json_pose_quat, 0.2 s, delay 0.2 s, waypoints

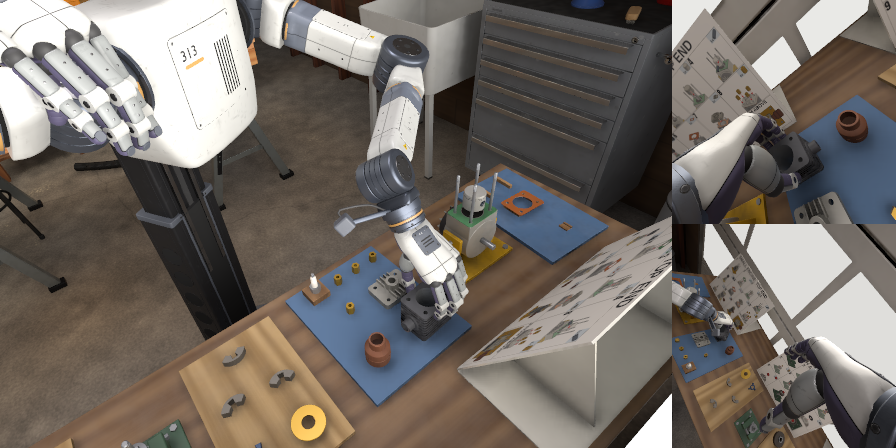R 292 -344 495, 0 0 -100, 100 0 0, 96, tips 15 -12 123, 21 106 124, 4 106 125, -13 107 122, -28 104 102. L 553 -123 72, 2 -1 -100, -88 48 -2, 52, tips 16 -14 124, 21 -81 125, 4 -81 125, -12 -80 122, -28 -75 109. Base. Camera 659 -577 668, -37 65 -67, 91 41 -10
{"right": {"position": [0.292, -0.344, 0.495], "rotation": [0.001, 0.707, 0.707, 0.000], "gripper": 0.096, "thumb": [0.015, -0.012, 0.123], "index": [0.021, 0.106, 0.124], "middle": [0.004, 0.106, 0.125], "ring": [-0.013, 0.107, 0.122], "little": [-0.028, 0.104, 0.102]}, "left": {"position": [0.553, -0.123, 0.072], "rotation": [0.005, -0.512, 0.859, -0.006], "gripper": 0.052, "thumb": [0.016, -0.014, 0.124], "index": [0.021, -0.081, 0.125], "middle": [0.004, -0.081, 0.125], "ring": [-0.012, -0.080, 0.122], "little": [-0.028, -0.075, 0.109]}, "base": [0.000, 0.000, 0.000]}

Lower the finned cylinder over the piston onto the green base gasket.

{"right": {"position": [0.292, -0.344, 0.494]}, "left": {"position": [0.555, -0.112, 0.125], "gripper": 0.037, "thumb": [0.018, -0.056, 0.111], "index": [0.020, -0.056, 0.121], "middle": [0.004, -0.067, 0.122], "ring": [-0.012, -0.073, 0.121], "little": [-0.028, -0.076, 0.109]}}
